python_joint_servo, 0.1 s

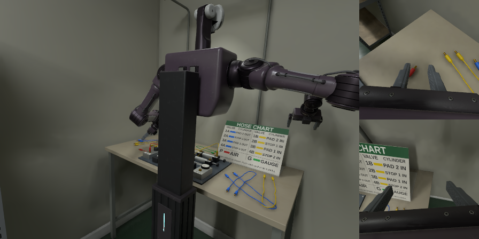R joints 127 109 -127 124 -48 -10 85, 478 -378 1170, 68 19 -71, 26 -97 0, 110. L joints -19 31 30 89 -44 -100 -33, 232 616 949, -43 53 -73, 76 64 1, 36. Torso joints 910. Base. Camera -677 -467 1339, 77 62 -16, 63 -78 4
right.servo_j([2.210, 1.908, -2.224, 2.166, -0.845, -0.180, 1.486])
right.gripper.move(0.110)
left.servo_j([-0.330, 0.536, 0.522, 1.557, -0.767, -1.738, -0.569])
left.gripper.move(0.036)
torso.move(0.910)
base.move(0.000, 0.000, 0.000)

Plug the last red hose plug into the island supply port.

right.servo_j([2.210, 1.907, -2.224, 2.166, -0.845, -0.181, 1.487])
left.servo_j([-0.358, 0.655, 0.273, 1.455, -0.691, -1.682, -0.427])
